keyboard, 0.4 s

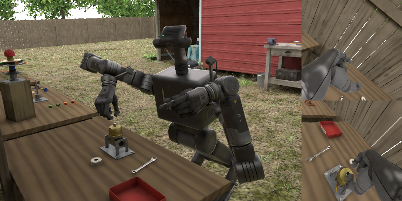R -165 374 1039, 20 98 -8, -35 -1 -94, 9, tips 18 30 106, 18 64 108, 6 44 74, -10 40 66, -21 39 59. L 38 255 834, -95 27 18, 20 5 98, 41, tips 15 -8 125, 15 -85 126, 6 -44 74, -10 -40 66, -21 -39 59. Base. Camera 1378, -1 28 96, 100 4 0

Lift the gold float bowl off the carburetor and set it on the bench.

R> w1 k8 e38 l7
